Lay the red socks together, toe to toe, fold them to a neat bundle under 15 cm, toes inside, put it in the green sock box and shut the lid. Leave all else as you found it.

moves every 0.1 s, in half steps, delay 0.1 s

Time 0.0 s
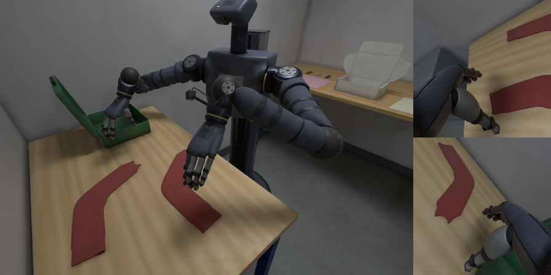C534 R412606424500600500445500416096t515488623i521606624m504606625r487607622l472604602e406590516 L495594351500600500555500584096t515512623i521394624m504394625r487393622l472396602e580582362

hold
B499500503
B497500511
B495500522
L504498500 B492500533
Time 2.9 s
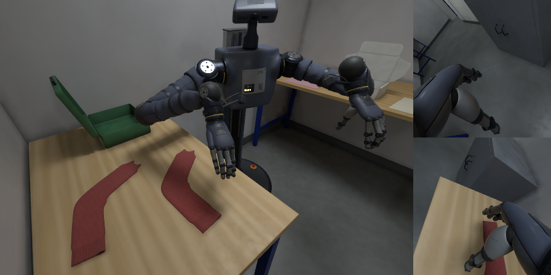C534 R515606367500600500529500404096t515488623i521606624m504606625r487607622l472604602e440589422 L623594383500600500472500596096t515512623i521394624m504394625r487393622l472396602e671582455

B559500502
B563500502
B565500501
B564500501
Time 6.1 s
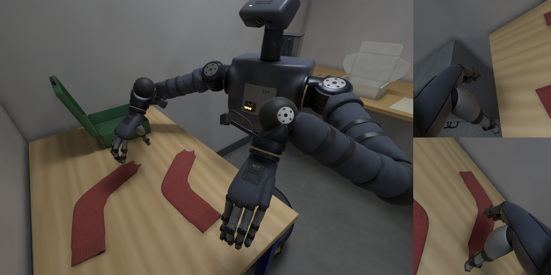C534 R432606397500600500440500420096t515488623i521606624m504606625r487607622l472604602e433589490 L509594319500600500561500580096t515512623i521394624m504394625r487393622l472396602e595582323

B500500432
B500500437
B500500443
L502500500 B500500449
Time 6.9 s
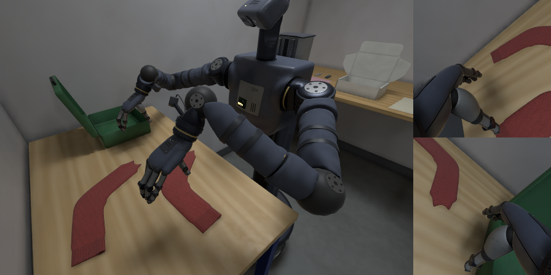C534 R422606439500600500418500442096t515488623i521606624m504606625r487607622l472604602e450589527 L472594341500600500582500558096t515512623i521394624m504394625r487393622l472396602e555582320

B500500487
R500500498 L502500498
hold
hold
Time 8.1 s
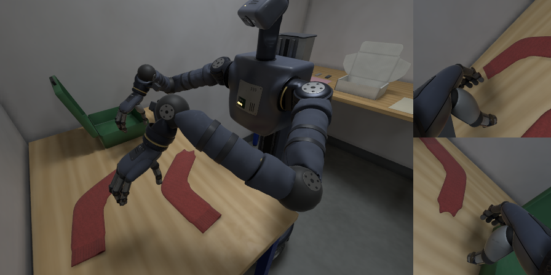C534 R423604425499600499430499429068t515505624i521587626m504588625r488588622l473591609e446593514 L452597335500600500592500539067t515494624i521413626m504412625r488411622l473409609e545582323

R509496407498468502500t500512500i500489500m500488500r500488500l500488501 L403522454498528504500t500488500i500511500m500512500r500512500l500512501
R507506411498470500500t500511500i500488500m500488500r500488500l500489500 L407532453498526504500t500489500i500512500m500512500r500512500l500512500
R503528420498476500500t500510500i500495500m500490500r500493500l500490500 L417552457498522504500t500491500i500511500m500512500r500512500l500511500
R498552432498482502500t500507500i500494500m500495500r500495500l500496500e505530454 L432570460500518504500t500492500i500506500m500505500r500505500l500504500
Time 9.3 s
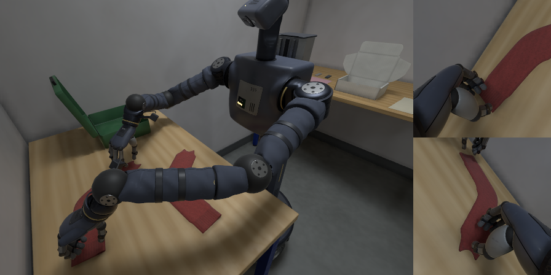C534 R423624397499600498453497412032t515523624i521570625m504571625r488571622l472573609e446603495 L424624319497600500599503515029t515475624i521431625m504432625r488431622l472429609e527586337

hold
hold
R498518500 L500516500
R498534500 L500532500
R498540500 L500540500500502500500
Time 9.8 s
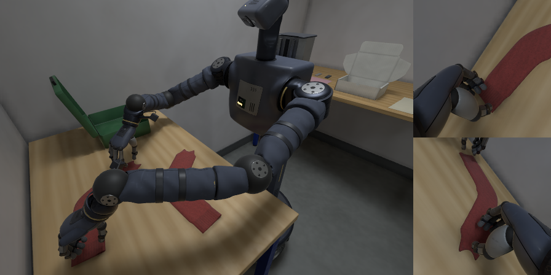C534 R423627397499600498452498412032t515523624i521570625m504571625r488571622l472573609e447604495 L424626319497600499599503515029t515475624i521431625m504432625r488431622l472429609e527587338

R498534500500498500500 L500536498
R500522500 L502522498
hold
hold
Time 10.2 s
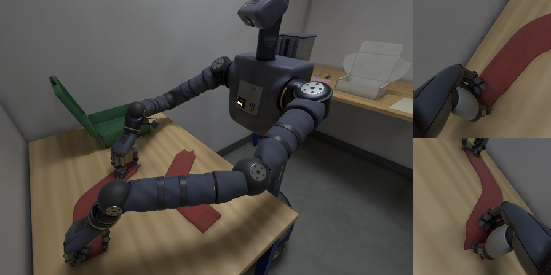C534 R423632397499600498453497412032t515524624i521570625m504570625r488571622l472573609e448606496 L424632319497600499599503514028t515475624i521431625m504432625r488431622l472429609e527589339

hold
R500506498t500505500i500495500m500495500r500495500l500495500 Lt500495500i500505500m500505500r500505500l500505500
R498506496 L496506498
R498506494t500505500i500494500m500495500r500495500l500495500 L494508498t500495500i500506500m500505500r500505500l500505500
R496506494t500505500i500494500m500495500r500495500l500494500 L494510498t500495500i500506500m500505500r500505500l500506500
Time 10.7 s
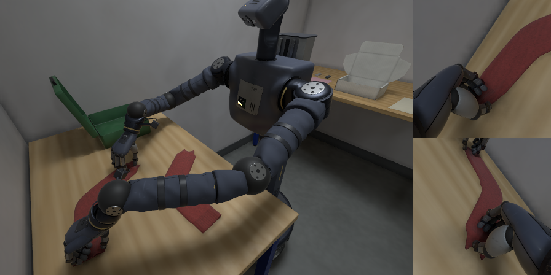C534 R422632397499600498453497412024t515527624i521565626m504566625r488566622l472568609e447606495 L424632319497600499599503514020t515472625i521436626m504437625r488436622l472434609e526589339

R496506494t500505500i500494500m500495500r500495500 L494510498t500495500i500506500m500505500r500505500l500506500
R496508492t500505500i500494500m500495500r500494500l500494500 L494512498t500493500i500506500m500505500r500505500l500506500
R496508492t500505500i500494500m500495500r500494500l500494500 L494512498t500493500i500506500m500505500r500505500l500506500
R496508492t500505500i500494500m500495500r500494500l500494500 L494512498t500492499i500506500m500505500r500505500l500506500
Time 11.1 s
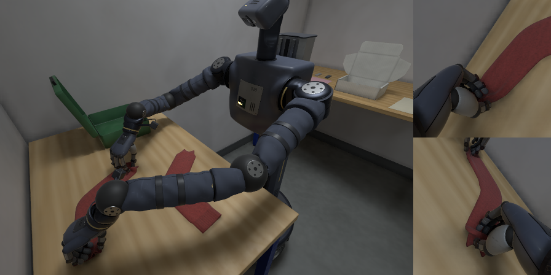C534 R422632396499600498453497412012t515532625i521558626m504559625r488559622l472560610e447605494 L423632319497600499599503514010t515468626i521443626m504443625r488442622l472442610e525588340

R496508492t500505500i500493500m500495500r500494500l500494500 L492512496t500491499i500507500m500505500r500506500l500506500
R496508494t500506500i500493499m500495500r500494500l501494500 L492512498t500491499i500507499m500505500r500506500l500506500
R496508494t500506500i500493499m500495500r500494500l501494500 L496512498i500506498m500505500r500506500l501506500
R496508492t500507500m500495500r500494500l500494500 L494512498t500492499m500505500r500505500
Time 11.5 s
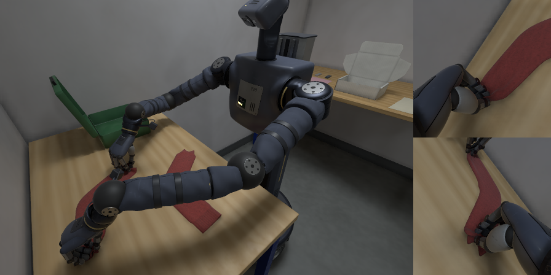C534 R421632394499600497453497412001t515536625i521551626m504553626r487551622l472553610e447605493 L422632319497600499599503514000t515464626i521449626m504448626r487450622l472449610e523587342

Rt500503499i500495499m500495500 L494514496t501487496i499505498m500502498
Rm500494500 Lt503472489i498512495m500505496
Rt502520493i499491496m500496497 Lt505460480i498520491m501509494
Rt504535485i498485493m501493495 Lt506457477i498523489m501511494
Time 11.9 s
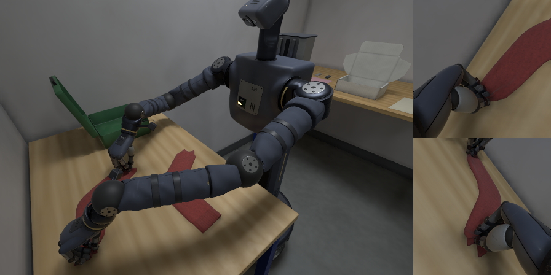C534 R421632394499600497453497412000t514535626i521548625m504549626r487547622l472549610e447605492 L421632319497600500599503514000t514463626i520450626m504449625r487453622l473451610e522587342

Rt506545477i497480490m501490493 Lm501510495
hold
Lm502510495
Rm503491495
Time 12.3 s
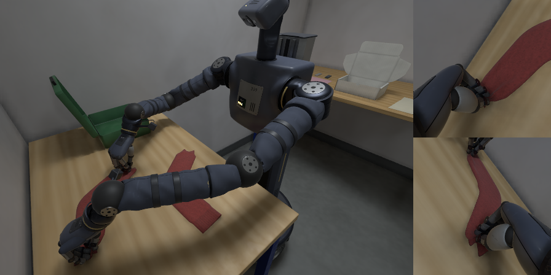C534 R421632394499600498453497412000t512541624i521547625m502550625r487547622l472549610e447605492 L421632319497600499599503514000t514462625i521450625m504449625r487453622l473451610e522587342

Rm503489495
hold
R500502498t507539479 L500508498
R502488500 L504492498
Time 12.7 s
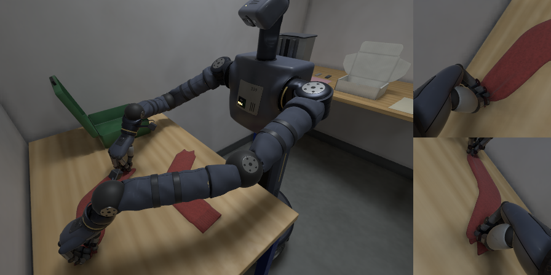C534 R421632394499600498453497412000t512542624i521547624m501551625r487547622l472549610e447605492 L421632319497600499599503514000t514462625i521450625m505449625r487453622l473451610e522587342

R506468502 L508472500
R514444505500502500500t508538479 L514446503
R524430507 L523428509502500500500
R531428510 L531426510
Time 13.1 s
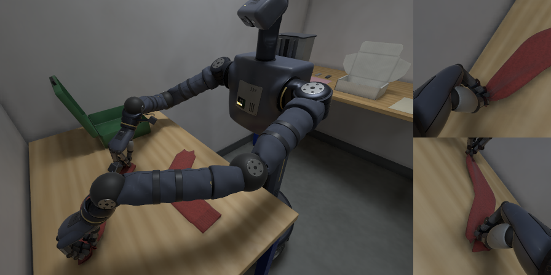C534 R424622395499600498453497412000t512543624i521546624m501552626r487547622l472549610e445601492 L424622319497600500599503514000t514462625i521450625m505449625r487453622l473451610e526585338

R535432512 L533432510
R533440510e492482492 L533442510500500498500
R529452508 L529452508
R516474505 L516474505
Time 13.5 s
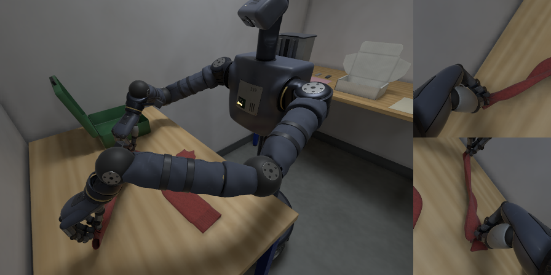C534 R431609397499600498453497412000t512543624i521546624m501552626r487547622l472549610e443597491 L431609321498600500599502515000t514462625i521450625m505449625r487453622l473451610e532583332

L506492502
R500500500
hold
hold
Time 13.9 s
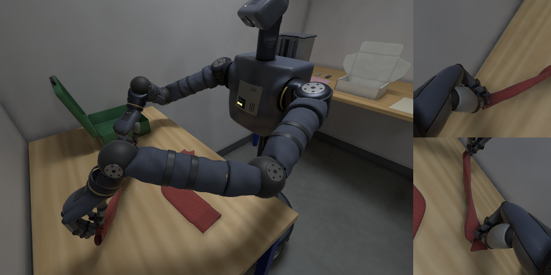C534 R431608397499600498453498412000t512543624i521546624m501552626r487547622l472549610e443596491 L431608322498600500599502515000t514462625i521450625m505449625r487453622l473451610e532583332

hold
L498498502
hold
hold
hold
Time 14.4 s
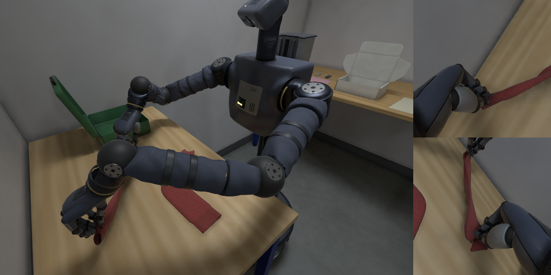C534 R431608397499600498453498412000t512543624i521546624m501552626r487547622l472549610e443596491 L431608322498600500599502514000t514462625i521450625m505449625r487453622l473451610e532583332

R512498505500494500500 L528498506500494500500
R527498510500488500500 L559496517500488500500e558518465
R539496516500482500500 L585496521500482502500
R545494519500480500500 L598494526500480500500
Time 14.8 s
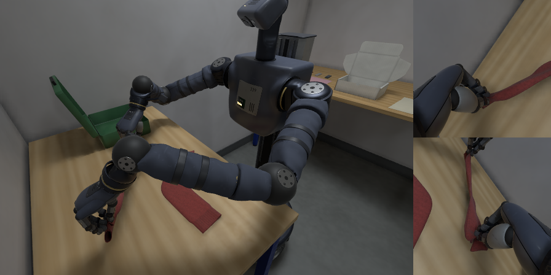C534 R436607399499600498460498408000t512543624i521546624m501552626r487547622l472549610e443597494 L442607325497600499597503522000t514462625i521450625m505449625r487453622l473451610e542586326

R547494521500478500500 L604494528500478500500
R547496521500478500500i497482490 L602496530500478500500
R547500521500480500500 L600500528502480498500
R549506519500482500500 L594504525502484498500
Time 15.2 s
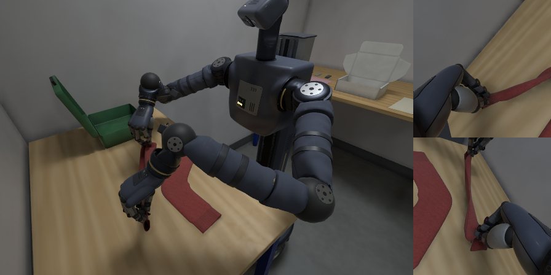C534 R446606404499600497475497403000t512543624i521545624m501552626r487547622l472549610e444597498 L463607331497600499593503537000t513462625i521450625m505449625r487453622l473451610e559590320

R551516519502488498500e509516514 L585514523502488498500
R555526517502492498500t508535480 L577526522500492498500
R561536516 L569536520e568506492
R563542516t507532481i497483491 L565542518
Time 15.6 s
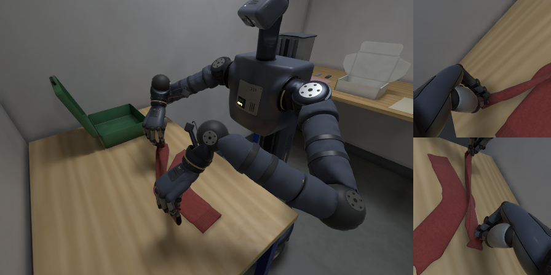C534 R458612407500600498481498402000t512548623i521545624m500554627r487547622l472549610e446601502 L480612335497600498590503543000t513462625i521450625m505449625r487453622l473451610e574592317

R559542517 L559542519
R553540515 L553540517
R549538515 L549538515
R547538513 L547538513
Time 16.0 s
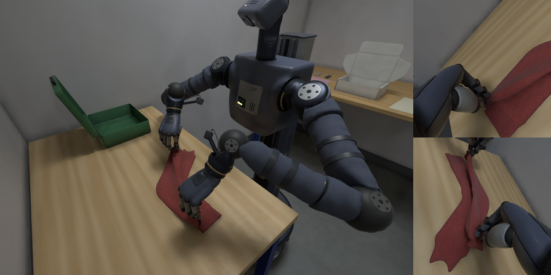C534 R470620411500600498481498402000t512548623i521546624m500554627r487547622l472549610e449606505 L492620339498600498590503543000t513462625i521450625m505449625r487453622l473451610e587594317

R541536512 L541536512
R533536510 L533536510
R518536505 L518536505
R508534504 L508534502
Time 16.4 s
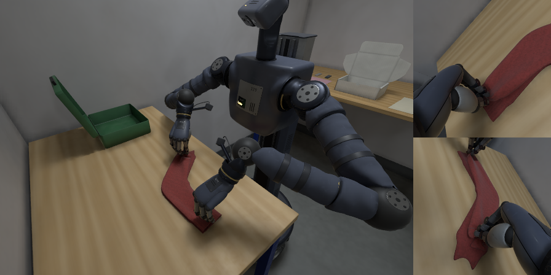C534 R477628413500600498481498402000t512548623i521546624m500554627r487547622l472549610e452610507 L499628341498600499590503543000t513462625i521450625m505449625r487453622l473451610e595594319

R502522502 L502522500
hold
R500502500
Rm505485492e504508498
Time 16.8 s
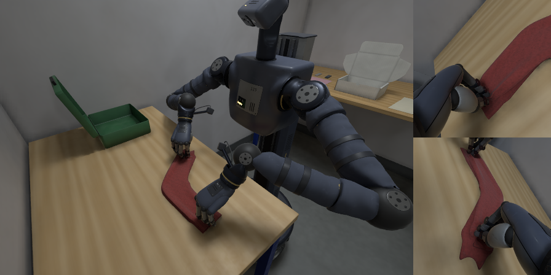C534 R478631413500600498481498402000t512549623i521546624m500554627r487547622l472549610e453611508 L499631341498600499590503543000t513462625i521450625m505449625r487453622l473451610e596595319

hold
hold
Rt505532481
Rm498483492
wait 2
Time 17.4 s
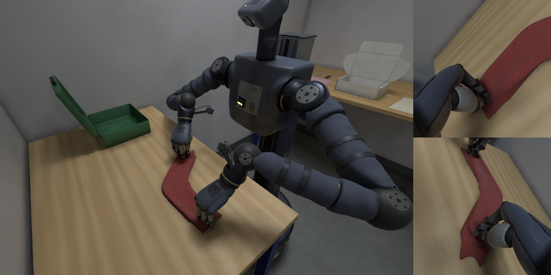C534 R477631413500600498481498402000t515548623i522545624m508555628r487547622l472549610e454612508 L499631341498600499590503543000t513462625i521450625m505449625r487453622l473451610e596595319

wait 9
R502502504 L504500502
R503502510500500500500t504524487i497489494m497488493r499505501l499505501 L508500504t506466483i498516492m500506496r500496500l499496500
R503502514t501496499i499509501m497505498r499514501l497515502 L510500505t503489494i499498499m499493499r499486501l497486501
R501502514t501475502i500531503m498524500r499529500l499527501 L510500505t502512499i500482500m499483500r499478500l498478501
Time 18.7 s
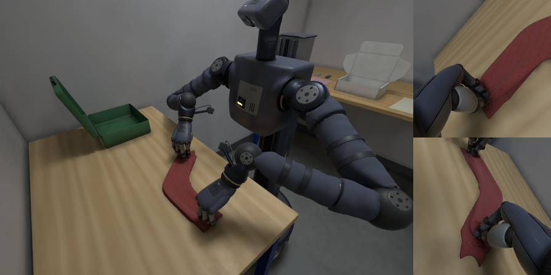C534 R478631414500600498481498402000t514549622i523546624m505557627r487553623l470555611e454612510 L501631342498600499590503543000t513461625i521448626m504446625r487448622l472446610e597594319

R501502512t502467502i500532502m499525499r500528499l501527499 L508500506t502520500i500479500m500480501r500477501l501480500
R501496510t505462503i500538502m499522498r501518499 L508496504t501523501i500480499m500484501r501487499l502488499
R500476504t502474500i498528498m499514497r501509499l502510498 L506482502t500511500i500491499m500493500l502494499
R498460496t500491500i497519497 L502466496t500503500i500498500
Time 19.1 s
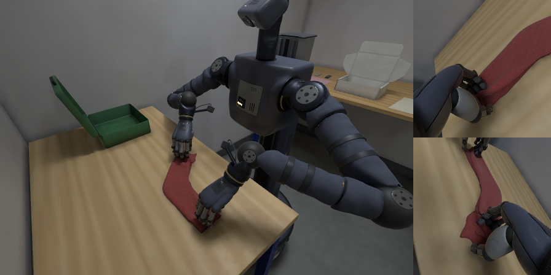C534 R478629417500600498481498402058t516512624i521584625m504586625r487581622l472582610e454610511 L503629343498600499590503543040t515481624i521426625m504426626r487427622l472426610e598593319

R491462480t499499500 L499452478
R486476471i498504499m500499500 L497446456502502500500t500499500
R491488479t500502500i499499500m500498500 L498450436502504498500
R498496492t500501500i500496501m501496500 L498454428502504498500
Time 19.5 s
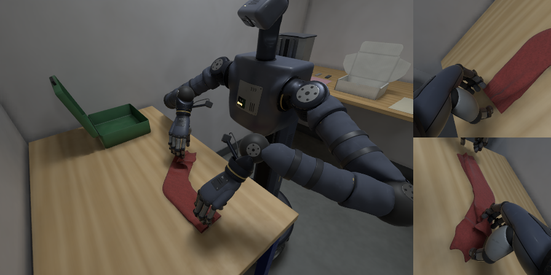C534 R476623412500600498481498402065t515511624i519593623m503588624r487583622l472585609e451608504 L502619334498600499591502542039t515480624i521427625m504426625r488427622l473425610e600587317

Ri501494502m501496501 L498458430502504498500
Ri501493502m501496501 L499464440500504498500
Ri501494502 L499474456500504500500
Ri500494501m500498501 L500484472
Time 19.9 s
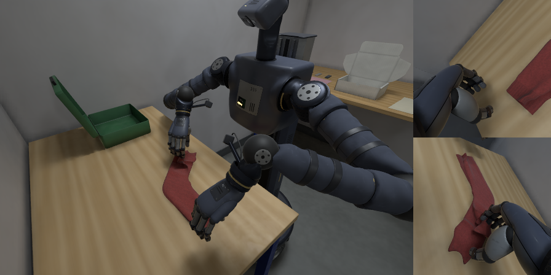C534 R476623412500600498481498402058t515511624i521586625m504583625r487583622l472585609e451608504 L502611321500600500592500539039t515480624i521427625m504426625r488427622l473425610e602583317

R500500500i500495500 L501492486
L500498496
Ri500498500
hold
Ri500501500
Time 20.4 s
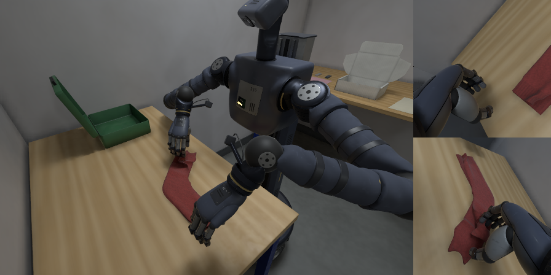C534 R476623412500600498481498402056t515511624i521582625m504582626r487583622l472585609e451608504 L502610319499600500592500539039t515480624i521427625m504426625r488427622l473425610e602583317

L500500500
hold
L500502498
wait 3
R505506510506500500500
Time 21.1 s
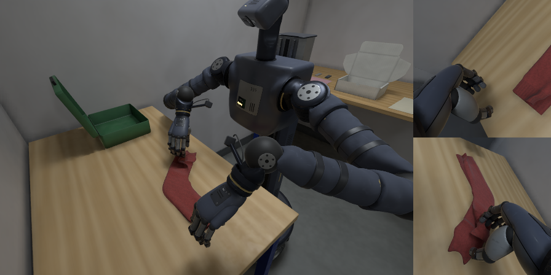C534 R476623412500600498481498402056t515511624i521582625m504582626r487583622l472585609e451608504 L502611319499600500592500539039t515480624i521427625m504426625r488427622l473425610e602583317

R509510520512500497500
R511512525516500497500
R512514527518500497500
R514514529518500497500
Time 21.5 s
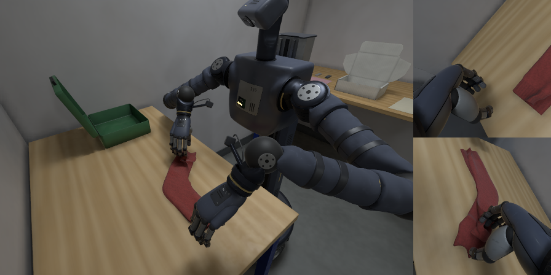C534 R478625416501600507481507402056t515511624i521582625m504582626r487583622l472585609e450608504 L502611319499600500592500539039t515480624i521427625m504426625r488427622l473425610e602583317

R514512529518500497500
R512508527518500497500
R509504523514500497500
R507500514
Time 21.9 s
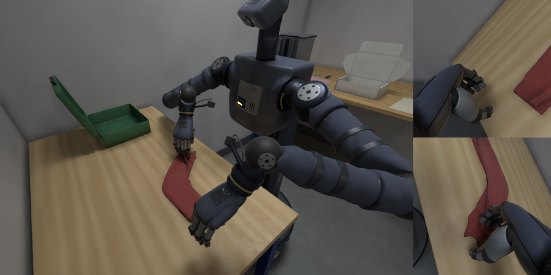C534 R481627423503598519482519404056t515511624i521582625m504582626r487583622l472585609e449607503 L502611319499600500592500539039t515480624i521427625m504426625r488427622l473425610e602583317

R502500506m500500499
R500500502502500500500
hold
Ri501500500
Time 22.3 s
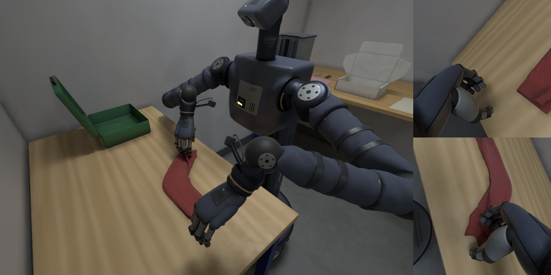C534 R481627424504598521482522404056t515511624i521582625m504582625r487583622l472585609e449606503 L502611319499600500592500539039t515480624i521427625m504426625r488427622l473425610e602583317

hold
L498498504
L493500514500504500500
Ri499500500m500500501 L486504531500508500500e482504497
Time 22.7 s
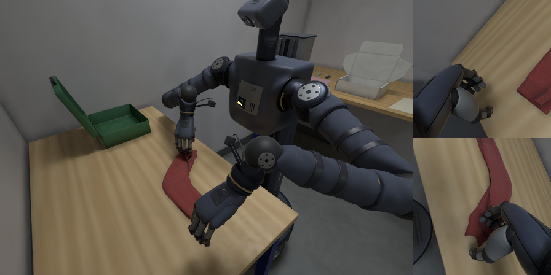C534 R481627424504598522482522404056t515511624i522582625m504582625r487583622l472585609e449606503 L501611320499600500593500538039t515480624i521427625m504426625r488427622l473425610e601583317

L473508556500514500500e468512496
L464510576500518500500
L457512591500522500500
L454514597500524500500
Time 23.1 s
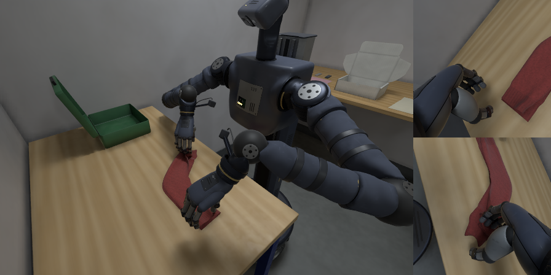C534 R481627424504598522482522404056t515511624i521582625m504582626r487583622l472585609e449606503 L494613335500600500597500526039t515480624i521427625m504426625r488427622l473425610e591588316

L452514599500526502500
L454514599500526502500
L454514599500524502500
L454514599500524500500
